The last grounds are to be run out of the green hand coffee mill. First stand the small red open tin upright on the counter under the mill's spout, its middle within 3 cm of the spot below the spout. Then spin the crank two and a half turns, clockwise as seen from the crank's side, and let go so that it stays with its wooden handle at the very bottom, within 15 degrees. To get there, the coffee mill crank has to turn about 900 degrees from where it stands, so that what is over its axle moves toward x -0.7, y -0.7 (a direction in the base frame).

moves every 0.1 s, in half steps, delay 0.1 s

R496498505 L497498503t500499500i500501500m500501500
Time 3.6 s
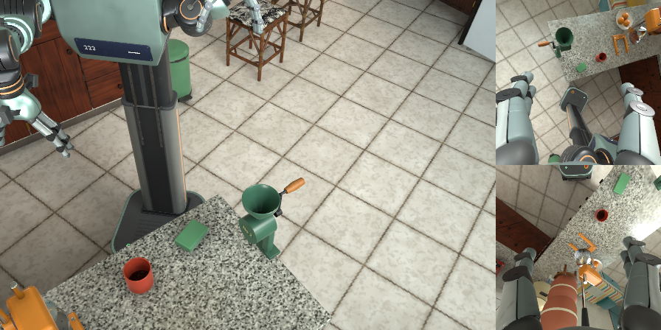C548 R395682424500600500599500488126t500425646i512574647m488574647e374649496 L498652498497590457407482469126t500575645i512426647m488426647e534638584

L493502489501500504500t500491500i500509500m500509500
L485506468503500511500t500488500i500512500m500512500
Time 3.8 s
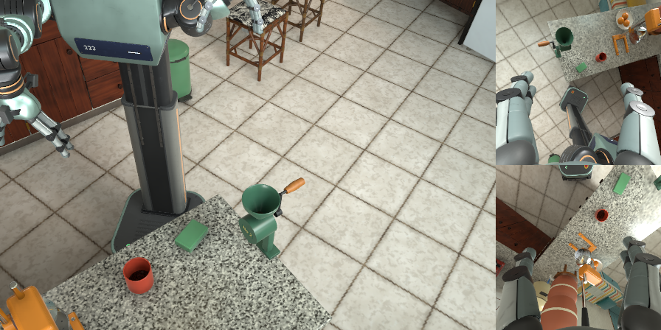C548 R395681424500600500599500488126t500425646i512574647m488574647e374649496 L498652497497590457407482469126t500574646i512427647m488427647e534638584

L476514442506500521500t500489500i500511500m500511500
L470520422508502528500t500498501i500501501m500501501
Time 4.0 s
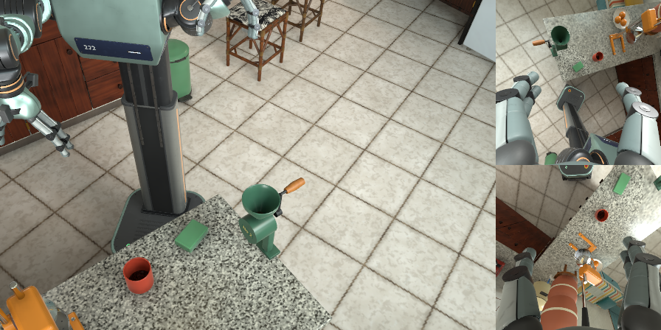C548 R395681424500600500599500488126t500425646i512574647m488574647e374650496 L496653493492591458408477469113t500566646i512436647m488436647e534637581

L466528408506502533500t500490502i500507502m500507502
L464532405508500536500t500500499i500502500m500502500
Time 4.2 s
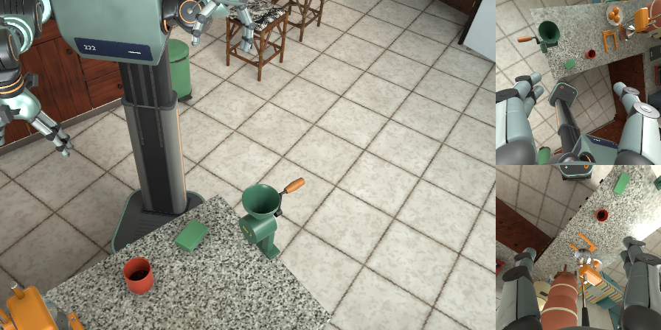C548 R395681424500600500599500488126t500425646i512574647m488574647e374650496 L492656483481590462411468468110t500564646i512437647m488437647e535634574

L466536408507498538500t500499499i500502499m500502499
R498498508 L468540413505498537500i500497499m500497499
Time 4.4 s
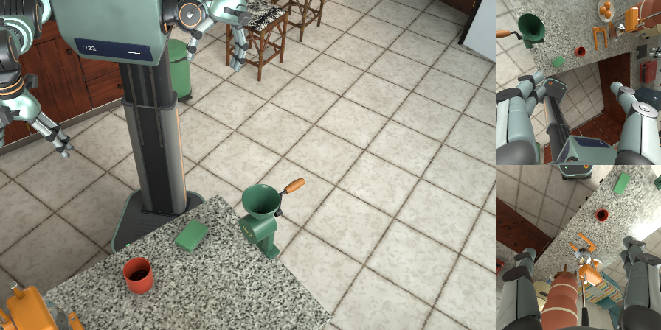C548 R395682423499600500599500488126t500425646i512574647m488574647e374650496 L489660472469588465416457467102t500560647i512441648m488441648e536632566

L470548413502496540500t500491501i500505501m500505501
L474552415502494542500t500500499i500499500m500499500
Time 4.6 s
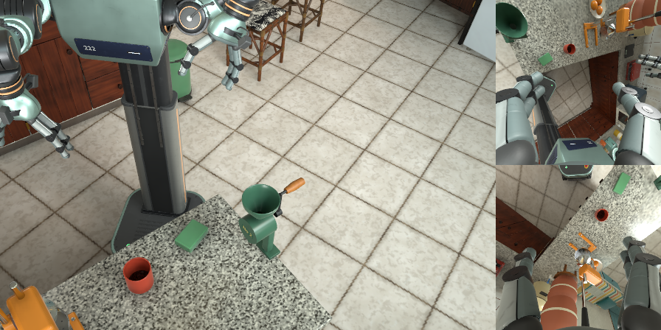C548 R395681423500600500599500488126t500425646i512574647m488574647e374650496 L485665462456584467423446465106t500562646i512439647m488439647e537632558

L477558418502494542500t500494500i500505500m500505500
L479568420498492546500t500503499i500496499m500496499
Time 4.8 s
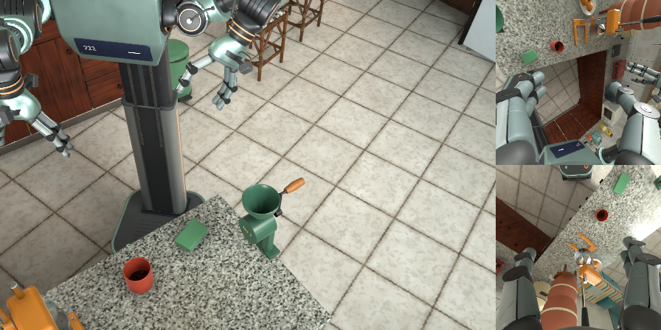C548 R395681424499600500599500488126t500425646i512574647m488574647e374650496 L482671453444576467434435463100t500558646i512441648m488441648e539636550

L483574428497490549500t500497501i500501500m500501500
L484578436496488553500t500504500i500498499m500498499
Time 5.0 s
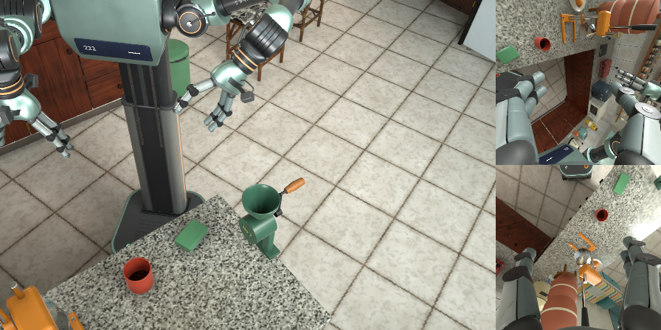C548 R395682423500600500599500488126t500425646i512574647m488574647e374650496 L480679444433565465447425461100t500558646i512441647m488441647e541641543

L486578450496484553500
L489568469494482546500
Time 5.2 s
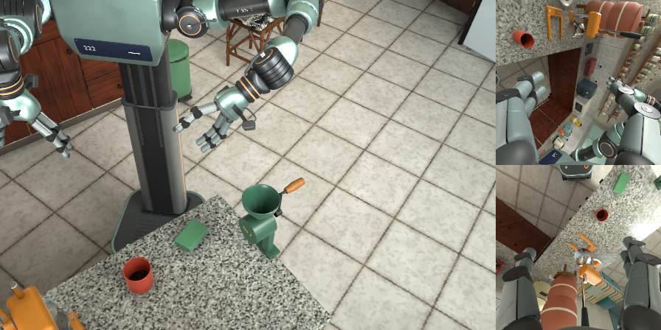C548 R395682423500600500599500488126t500425646i512574647m488574647e374650496 L478688436423550461466415459101t500559646i512441647m488441647e544650537

L487560481495484542500e517590493
L487558488495482542500e511588499
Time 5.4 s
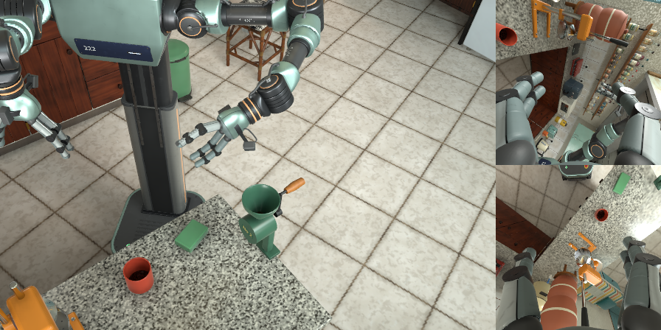C548 R395682423499600500599501488126t500425646i512574647m488574647e374650496 L477695433418535455484410459104t500561646i512440647m488440647e547663536

L488562492498476541500e507620511
L484562499499474544500e501634523
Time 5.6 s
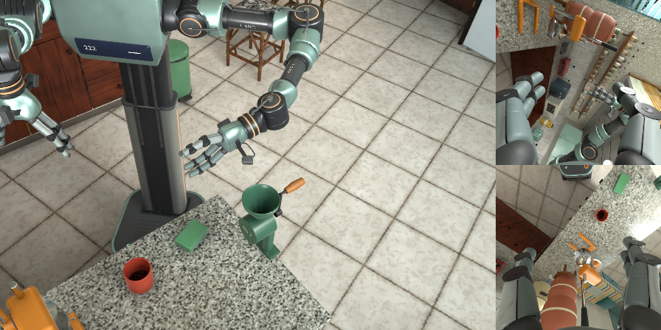C548 R395681423499600500599501488126t500425646i512574647m488574647e374650496 L476701430417521448502408460104t500561646i512440647m488440647e549672535

L481562507504472541500e494610527
L482566511509468538500
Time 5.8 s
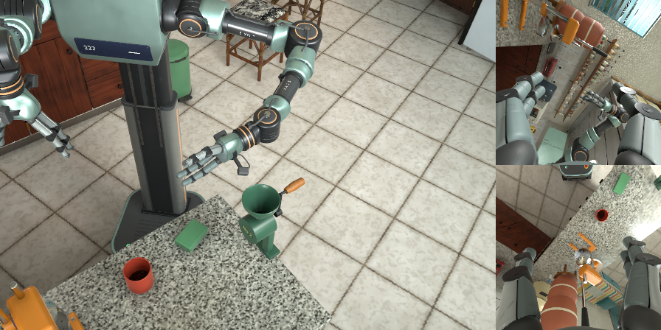C548 R395681423500600500599501488126t500425646i512574647m488574647e374650496 L474708430420508440521410461104t500561646i512440647m488440647e549687538

L480568517512464535500
L476570522517462534500
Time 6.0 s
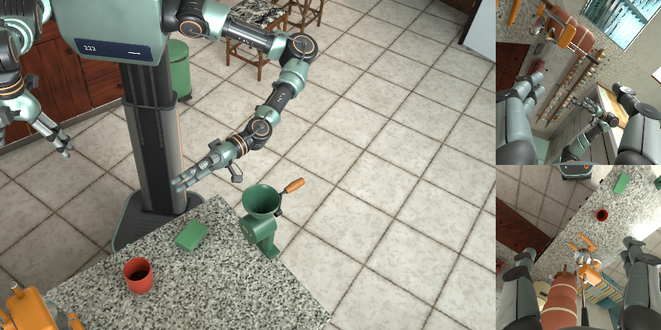C548 R395682423499600500599501488126t500425646i512574647m488574647e374650496 L473716430428500430539416461104t500561646i512440647m488440647e547699542

L478564523520466529500
L483550520519474520500
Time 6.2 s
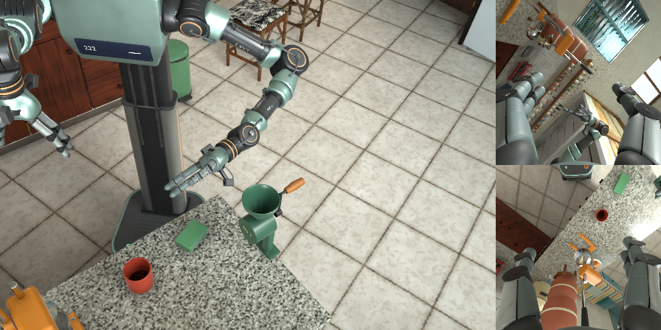C548 R395681424499600500599501488126t500425646i512574647m488574647e374650496 L470724432439496421554425462104t500561646i512440647m488440647e542714548

L486542517519478514500
L489536515517480512500
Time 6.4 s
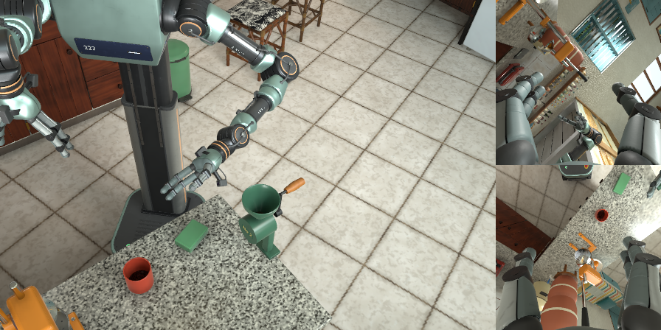C548 R395681424500600500599500488126t500425646i512574647m488574647e374650496 L469730433447498415563432462104t500561646i512440647m488440647e536724553

L492544519521476515500
L489562524530470518500
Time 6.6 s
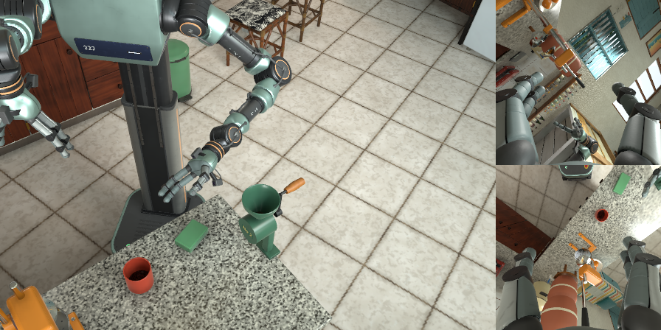C548 R395682424500600500599500488126t500425646i512574647m488574647e374650496 L468734434454501411569438463104t500561646i512440647m488440647e531730557

L483580528540466521500
L475590528546468520500
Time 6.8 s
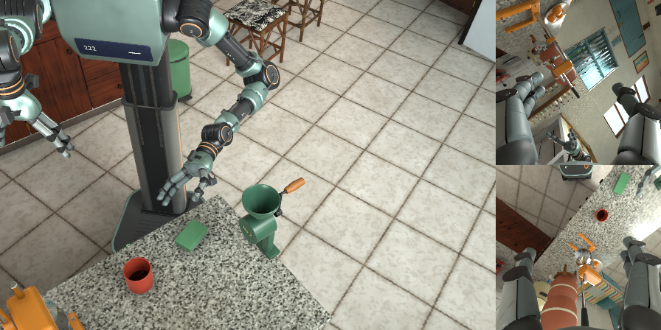C548 R395682424499600500599501488126t500425646i512574647m488574647e374650496 L467743437465510407578448465104t500561646i512440647m488440647e523738562

L470594522547474519500
L462596513545482518500
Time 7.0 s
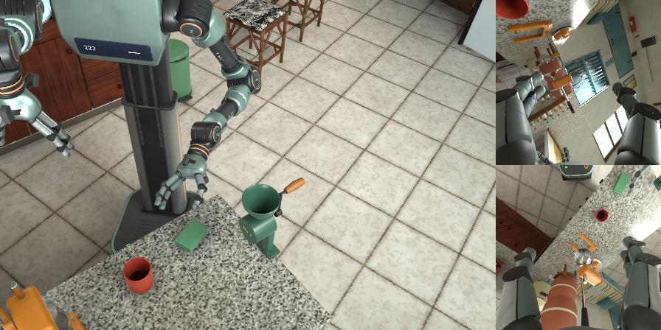C548 R395681424499600500599501488126t500425646i512574647m488574647e374650496 L465753439475524406586461467104t500561646i512440647m488440647e509747568

L456594507543488515500
L448590501541492515500
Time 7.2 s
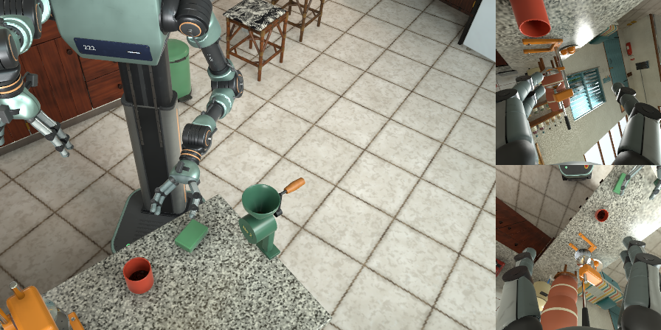C548 R395681424500600500599500488126t500425646i512574647m488574647e374650496 L461764441479538410590472467104t500561646i512440647m488440647e495753570

L443586495540494514500
L438582489540496514500
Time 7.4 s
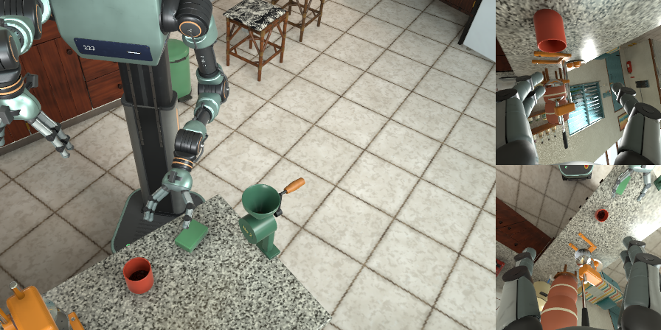C548 R395682424499600500599501488126t500425646i512574647m488574647e374650496 L455775440479550416592482466104t500561646i512440647m488440647e483756568

L440574486536498511500
L450558485529500509500
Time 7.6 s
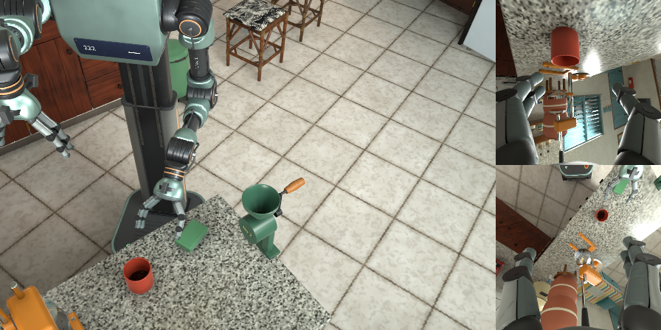C548 R395682424500600500599500488126t500425646i512574647m488574647e374650496 L448784439477560423593492465104t500561646i512440647m488440647e473758564

L464542489521500506500
L483518495512498502500
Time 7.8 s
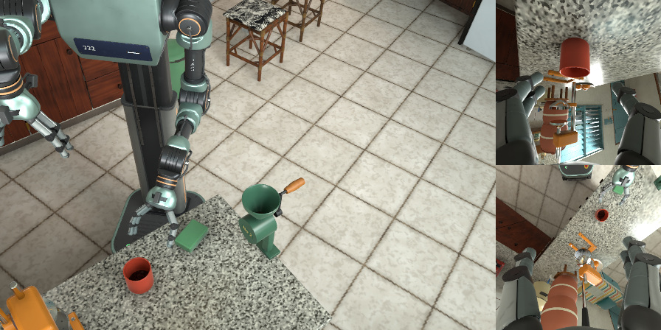C548 R395682424500600500599500488126t500425646i512574647m488574647e374650496 L443790437475567430594498465104t500561646i512440647m488440647e467758558

hold
L501498504500500500500
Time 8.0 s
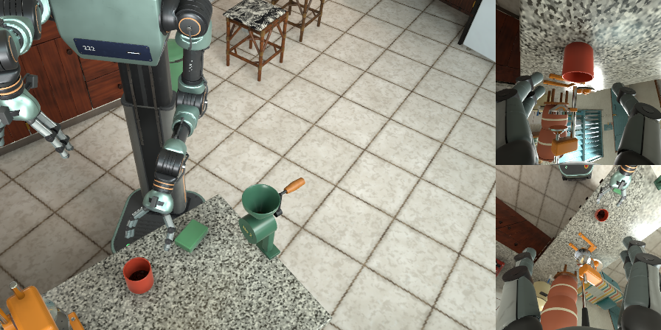C548 R395682423500600500599500488126t500425646i512574647m488574647e374650496 L441792436475569432594500466104t500561646i512440647m488440647e464758556

hold
hold
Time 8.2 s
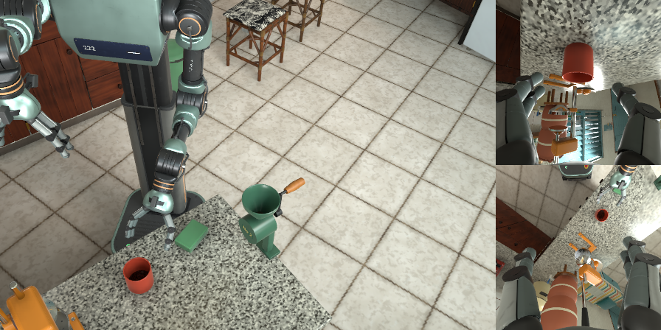C548 R395681424500600500599500488126t500425646i512574647m488574647e374650496 L441792437475569432594500466104t500561646i512440647m488440647e464758556

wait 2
L499496502
hold
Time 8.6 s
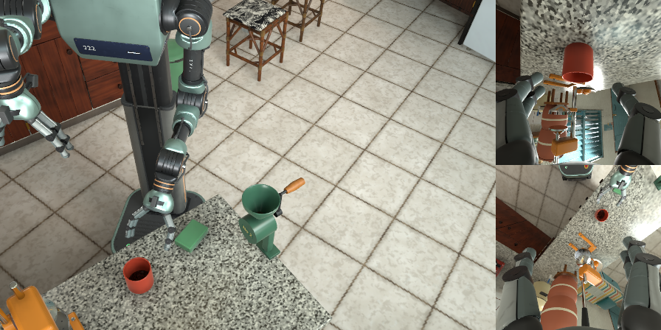C548 R395682424500600500599500488126t500425646i512574647m488574647e374650496 L441792437475569432594500465104t500561646i512440647m488440647e465758556

hold
L494514486t500498500i500502500m500502500
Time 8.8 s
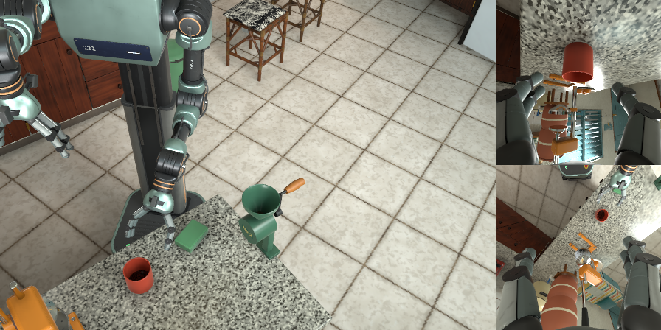C548 R395682424500600500599500488126t500425646i512574647m488574647e374650496 L441792437475569432594500465104t500561646i512440647m488440647e465758556

L487532469t500497500
L483542455t500492501i500506501m500506501
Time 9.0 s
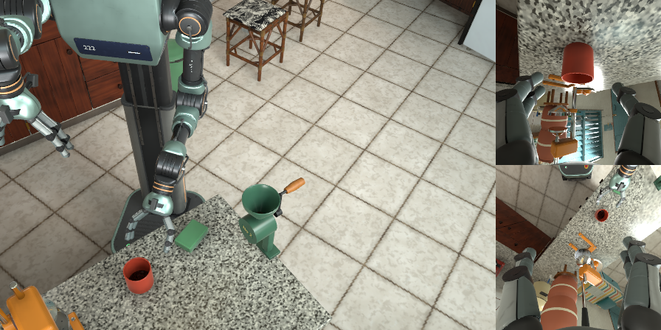C548 R395681424500600500599500488126t500425646i512574647m488574647e374650496 L441794434475569432594500465103t500560646i512441647m488441647e464758554

L480550450t500498500i500502500m500502500
L481548452t500494501i500505501m500505501
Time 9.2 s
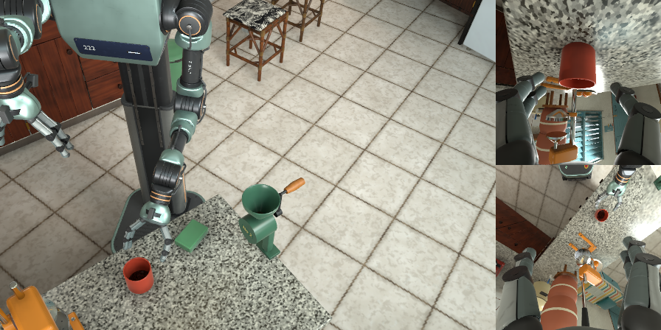C548 R395681424500600500599500488126t500425646i512574647m488574647e374650496 L439799429475569432594500465096t500557646i512443647m488443647e463758549

L483540459t500502500i500501500m500501500
L487530469t500496500i500505500m500505500
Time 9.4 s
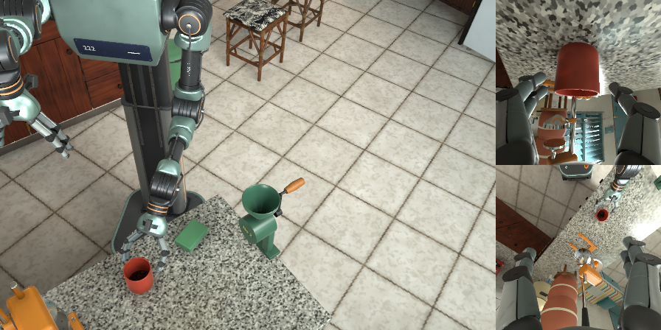C548 R395682423500600500599500488126t500425646i512574647m488574647e374650496 L437805423475569432594500465093t500555647i512445647m488445647e462757543

L489524476t500499499i500503500m500503500
L493512487i500499500m500499500
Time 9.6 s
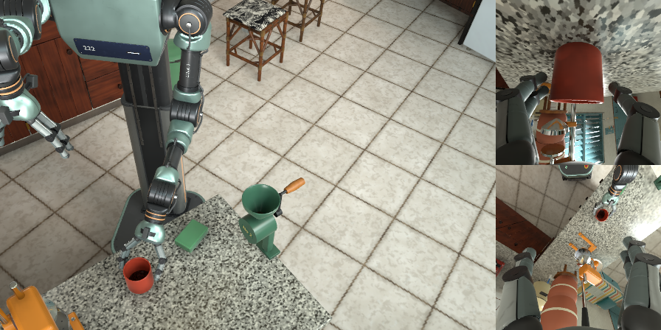C548 R395682423500600500599500488126t500425646i512574647m488574647e374650496 L436808420475569432594500465091t500555647i512447647m488447647e462757539

Lt500495500i500504500m500504500
Lt500499500i500501500m500501500
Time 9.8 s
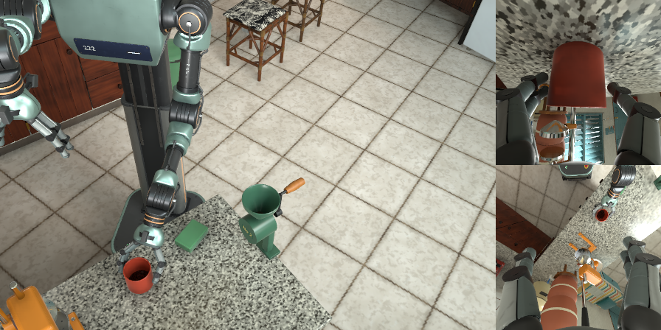C548 R395681424500600500599500488126t500425646i512574647m488574647e374650496 L435810419475569432594500466090t500554646i512447647m488447647e461756537

Lt500498500i500503500m500503500
hold
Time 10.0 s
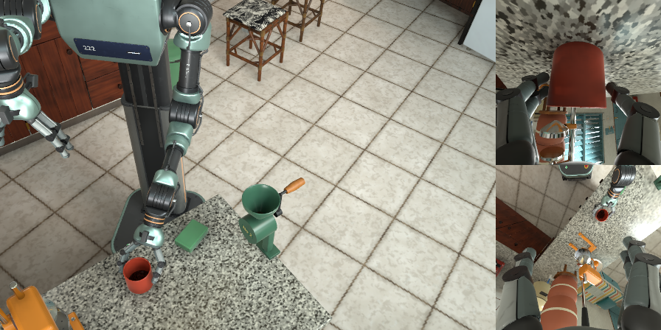C548 R395681424500600500599500488126t500425646i512574647m488574647e374650496 L435810419475569432594500466085t500551646i512449647m488449647e461756537

Lt500491499i500510499m500510499
Lt500490499i500511499m500511499
hold
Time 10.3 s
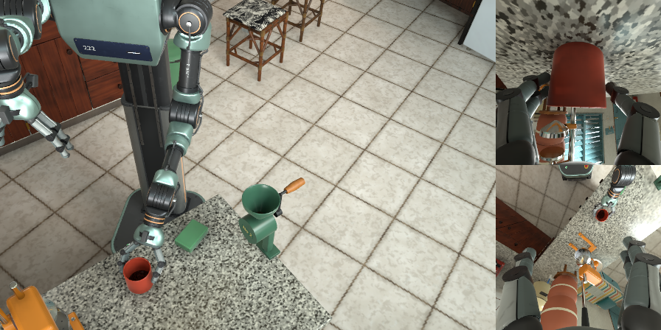C548 R395681424500600500599500488126t500425646i512574647m488574647e374650496 L435810419475569432594500466077t500548646i512453647m488454647e461756537

Lt500499500i500501500m500501500
Lt500492500i500506500m500505500
Lt500486499i500511500m500510500
hold
L499490502t500482498i500516499m500515499
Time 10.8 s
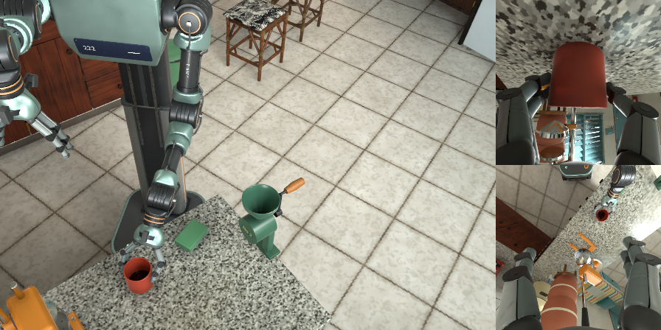C548 R395681424500600500599500488126t500425646i512574647m488574647e374650496 L435810419475569432594500466073t500546645i512455646m488456646e461756537

L499480502t500482498
L499472502
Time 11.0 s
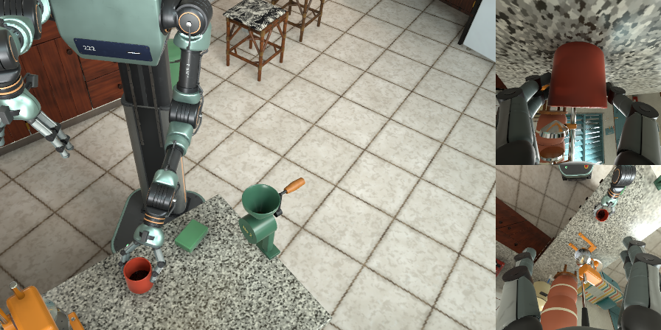C548 R395682424500600500599500488126t500425646i512574647m488574647e374650496 L435809419475569432594500465072t500546645i512456647m488457647e461756537

L499470504
L499480504
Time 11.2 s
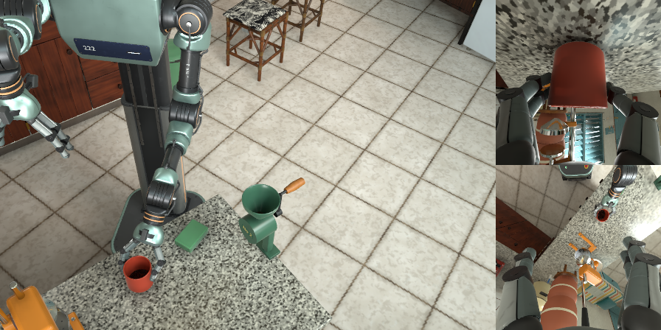C548 R395682423500600500599500488126t500425646i512574647m488574647e374650496 L435807419475569432594500466072t500546645i512456647m488457647e461756537

L499492502
hold
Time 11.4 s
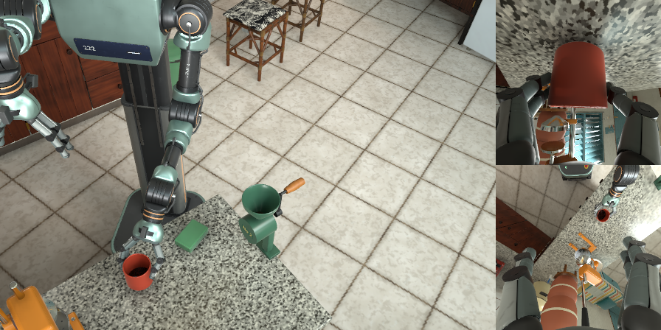C548 R395681424500600500599500488126t500425646i512574647m488574647e374650496 L435804419475569432594500466072t500546645i512456647m488457647e461756538

hold
L513496506500492500500
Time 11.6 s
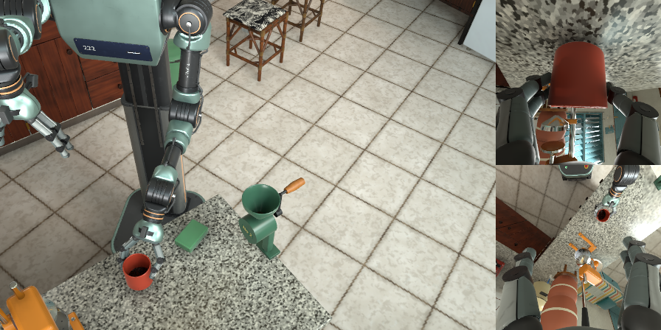C548 R395681424500600500599500488126t500425646i512574647m488574647e374650496 L435804419475569432594500466072t500546645i512456647m488457647e461756537

L531496509500482500500
L544498514500474500500
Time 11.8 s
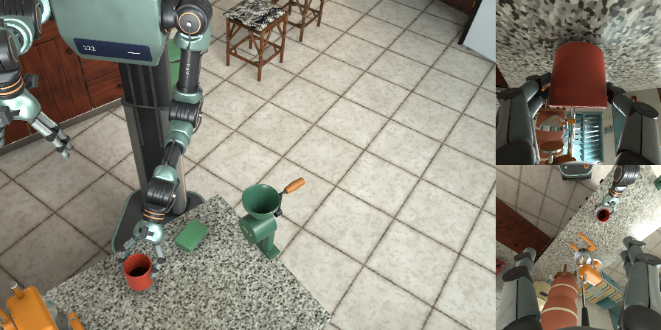C548 R395682423500600500599500488126t500425646i512574647m488574647e374650496 L436804419477569431595500468072t500546645i512456647m488457647e461756538

L554498517500468500500
L558496516498466499500
